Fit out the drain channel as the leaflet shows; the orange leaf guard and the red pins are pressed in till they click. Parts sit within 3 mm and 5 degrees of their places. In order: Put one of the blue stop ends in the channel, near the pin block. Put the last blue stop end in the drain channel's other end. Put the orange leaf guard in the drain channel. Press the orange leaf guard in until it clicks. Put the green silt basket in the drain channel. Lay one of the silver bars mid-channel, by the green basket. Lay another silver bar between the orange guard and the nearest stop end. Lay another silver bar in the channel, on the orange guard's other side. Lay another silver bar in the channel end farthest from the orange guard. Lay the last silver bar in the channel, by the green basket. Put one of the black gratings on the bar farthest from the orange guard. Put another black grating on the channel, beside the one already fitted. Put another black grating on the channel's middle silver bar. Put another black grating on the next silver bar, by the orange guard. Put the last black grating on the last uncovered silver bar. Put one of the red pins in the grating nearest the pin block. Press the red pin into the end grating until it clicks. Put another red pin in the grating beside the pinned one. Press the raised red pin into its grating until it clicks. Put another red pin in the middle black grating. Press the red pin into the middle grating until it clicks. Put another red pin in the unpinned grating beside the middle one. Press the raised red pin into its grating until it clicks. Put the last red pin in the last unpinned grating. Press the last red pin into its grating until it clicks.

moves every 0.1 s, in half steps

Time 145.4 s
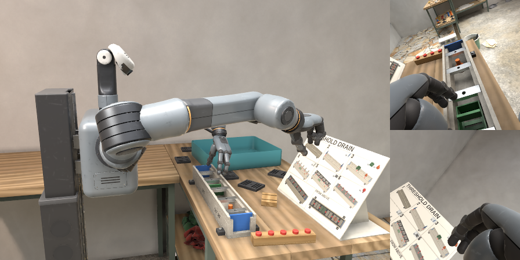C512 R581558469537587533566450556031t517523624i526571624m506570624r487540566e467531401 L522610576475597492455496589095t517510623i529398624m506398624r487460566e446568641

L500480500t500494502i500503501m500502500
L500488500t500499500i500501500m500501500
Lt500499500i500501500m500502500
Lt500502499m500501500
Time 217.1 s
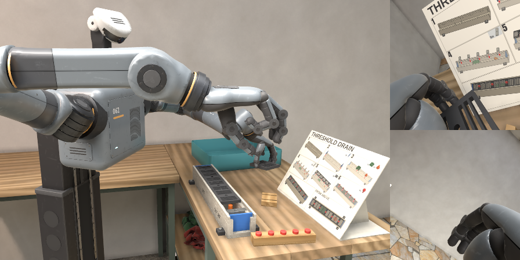C512 R531534387549587508586450512031t517523624i526571624m506570624r487540566e399506391 L572606571504600495417501444073t517498624i528409624m506409624r486457556e484550624

L437496386496518499500
L437496389496518499500
L437496389496518499500
L438496387496518499500
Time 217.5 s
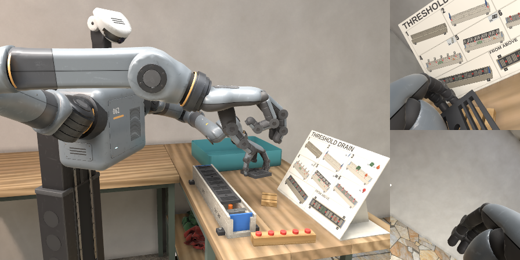C512 R531534387549587508586450512031t517523624i526571624m506570624r487540566e399507391 L559605546505600492411501455073t517498624i528409624m506409624r486457556e489559619

L437498386496518499500e536552452
L438498387496518499500e539546444
L437496389496518499500e540546437
L439498393496518499500e537546429
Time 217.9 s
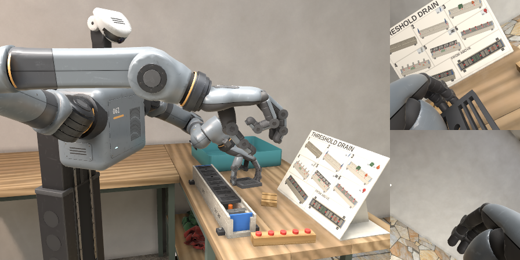C512 R531534387549587507586450512031t517523624i526571624m506570624r487540566e398507391 L545605521505599489405501468073t517498624i528409624m506409624r486457556e497571606

L447512408497516500500e528540437
L460528429497512500500e516532450
L475536458497506500500e503522471
L490534484
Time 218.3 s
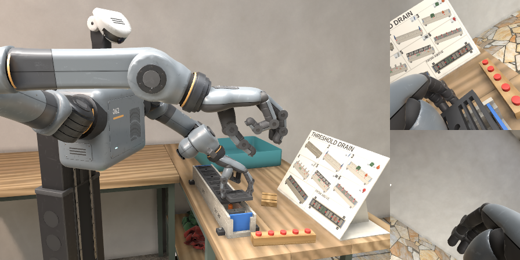C512 R531534387549587508586450512031t517523624i526571624m506570624r487540566e398506391 L536611505504599487403501476073t517498624i528409624m506409624r486457556e501578595

L497520497t501477499
hold
hold
hold
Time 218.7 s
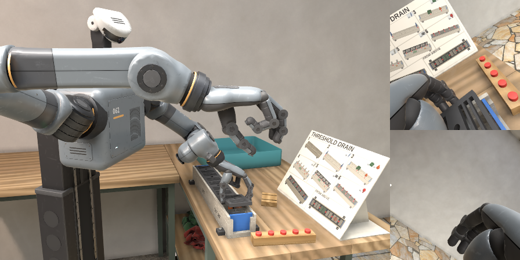C512 R531534387549587508586450512031t517523624i526571624m506570624r487540566e399506391 L536614504504599486403501476073t517498624i528409624m506409624r486457556e500579595

hold
hold
hold
L500496500
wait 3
L498500499
L498504499
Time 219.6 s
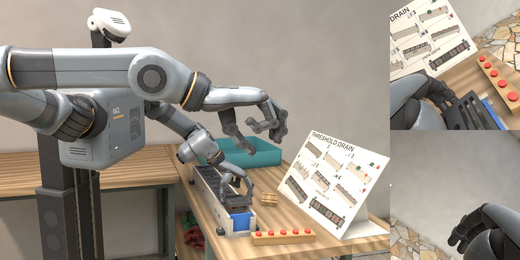C512 R531534387549587508586450512031t517523624i526571624m506570624r487540566e399506391 L536614504504599486403501476073t517498624i528409624m506409624r486457556e501579594

L497506500
L497506500
L500508500
L500508500
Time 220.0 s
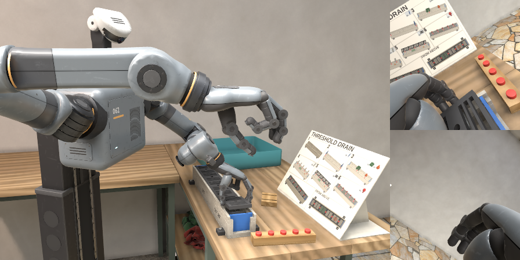C512 R531534387549587508586450512031t517523624i526571624m506570624r487540566e399506391 L536616504504599486403501476073t517498624i528409624m506409624r486457556e500579594

L499506502
L499506502
L500508500
L498510499
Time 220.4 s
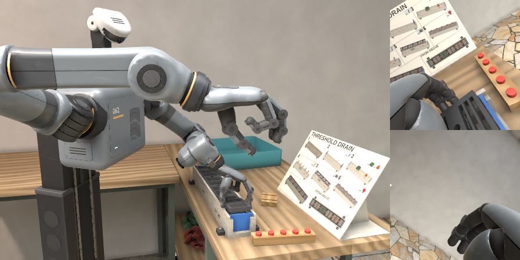C512 R531534387549587508586450512031t517523624i526571624m506570624r487540566e399506391 L536618504505599486403501476073t517498624i528409624m506409624r486457556e499580595

L499496502
hold
hold
hold
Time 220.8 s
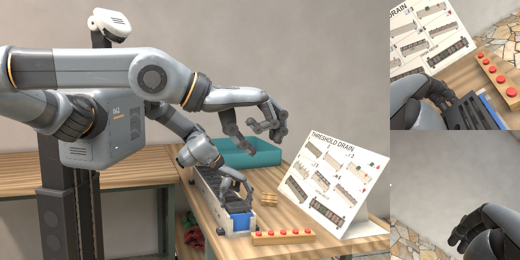C512 R531534387549587508586450512031t517523624i526571624m506570624r487540566e399506391 L536617504504599487403501476073t517498624i528409624m506409624r486457556e499580595

hold
hold
L500500500t501489500i500506500m500506500
Lt500499500i500500501m500500501
Lt500501500i500499500m500499500
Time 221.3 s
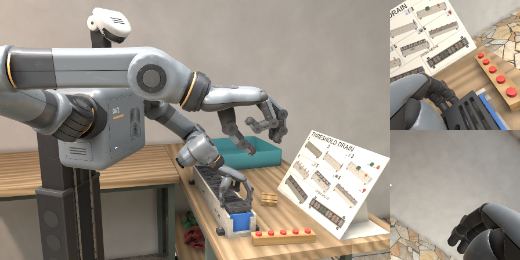C512 R531534387549587508586450512031t517523624i526571624m506570624r487540566e399506391 L536617504504599486403501476075t517500623i528408625m506408624r486457556e499580595

Lt500501500i500498500m500498500
L500500500t500502500i500497499m500497499r500500501
Lt500506500i501493500m500493500r500501505
hold
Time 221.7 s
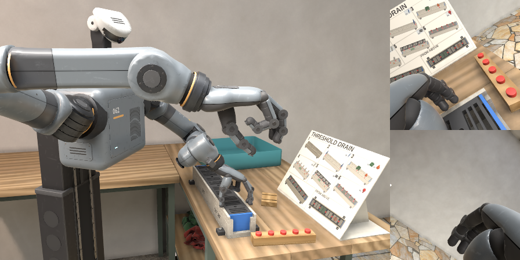C512 R531534387549587508586450512031t517523624i526571624m506570624r487540566e399506391 L536617504504599486403501476084t516503624i528403624m506403624r487458559e499580595

Lr500501505
Lm500499500r500501505
Li500501500r500501505
Lr500501504
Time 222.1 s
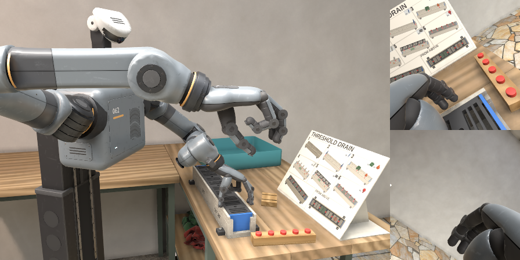C512 R531534387549587508586450512031t517523624i526571624m506570624r487540566e399506391 L536617504504599486403501476088t516505623i528402625m506401624r487459565e499580595

hold
hold
L500490500
L500482500
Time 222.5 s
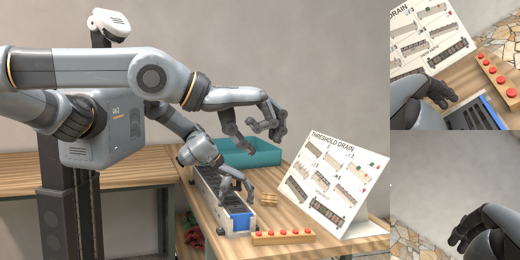C512 R531534387549587508586450512031t517523624i526571624m506570624r487540566e399506391 L536616504504599486403501476088t516505623i528402625m506401624r487460567e500580595

L500482500
L500484500
hold
hold
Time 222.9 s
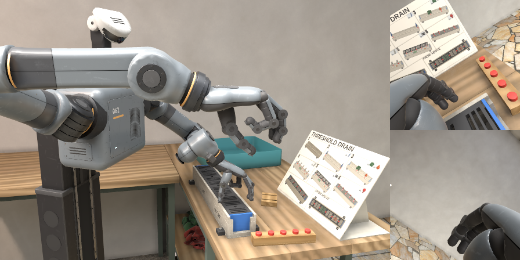C512 R531534387549587508586450512031t517523624i526571624m506570624r487540566e399506391 L536613504504599486403501476088t516505623i528402625m506401624r487460567e500579594

hold
Li500499500m500501500
Lt500501500i500498500m500512500
Lt500504499i500495500m500539485
Lt501506499i501494500m500551462
Lt500506498m500537455
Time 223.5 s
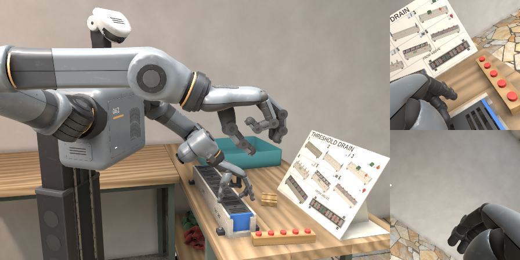C512 R531534387549587508586450512031t517523624i526571624m506570624r487540566e399506391 L536613504504599486403501476074t517509623i529396624m506441608r487460567e500579594

Lt500504499m500515468
hold
Lm500501495
hold
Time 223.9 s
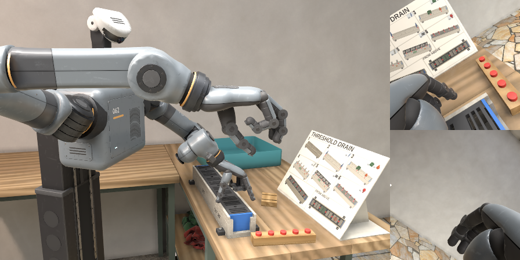C512 R531534387549587508586450512031t517523624i526571624m506570624r487540566e399506391 L536613504504599486403501476071t517513622i529396624m506456576r487460567e500579594

L501488498500504500500
L504468495500510500500
L515460489501524498500t500495502i499505501
L525466480504544495500t500489502i499511501e520458517
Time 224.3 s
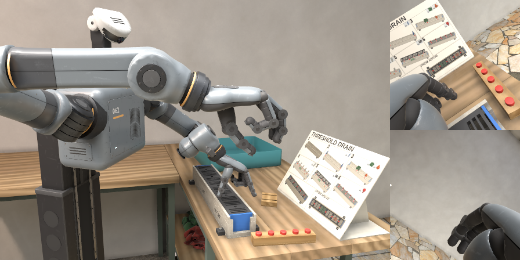C512 R531534387549587508586450512031t517523624i526571624m506570624r487540566e399506391 L537608503503599486401501485069t517512622i529398625m506456575r487460567e502577595

L532476472504558495500t500489501i499510500
L534490469504562495500t500489500i499508499
L536498467504564495500t500490496i499507493
L537500469504564495500t500488489i499511487
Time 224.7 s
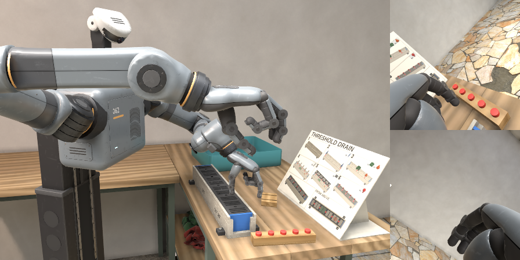C512 R531534387549587508586450512031t517523624i526571624m506570624r487540566e399506391 L545605496501599489405504531047t517497623i527412624m506456575r487460567e505568599

L537500469504564495500t500488485i499511485
L536500467504564495500t500490488i499510490
L536504467504564495500t500490494i499510496
L536508467504564495500t500495500i500500499
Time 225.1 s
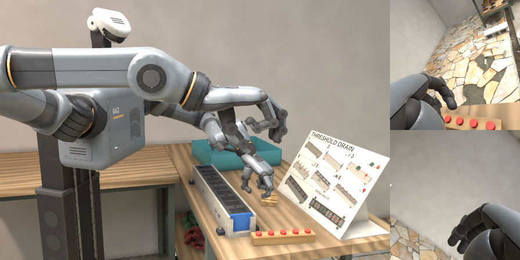C512 R531534387549587507586450512031t517523624i526571624m506570624r487540566e398506391 L552605489499600493431505572025t517482608i526427609m506456575r487460567e510561597

L534514469503562497500t501496499i500504499m500500499r500500499
L533520470503560497500t501500499i500503500m500500501r500500501
L530532473504554495500t500497499m500500501r500500501
L529552475504552495500i500502500
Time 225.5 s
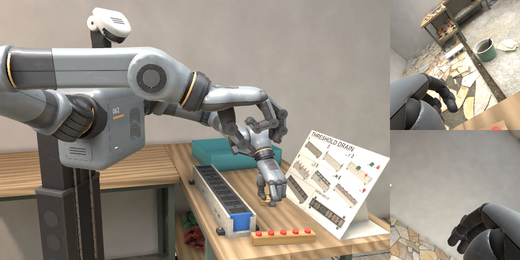C512 R531534387549587507586450512031t517523624i526571624m506570624r487540566e398506391 L560610483500600496469503595019t518479608i526430609m506456575r487460567e516556589

L521564481503540497500t500498500i500503499m500500499r500500499
L512568489501522498500t500493498i499508497m500500497r500500497e507516467
L504562495500508500500t500501500i500501500m500500499r500500499
L500544500t500501500i500497501m500500501r500500501
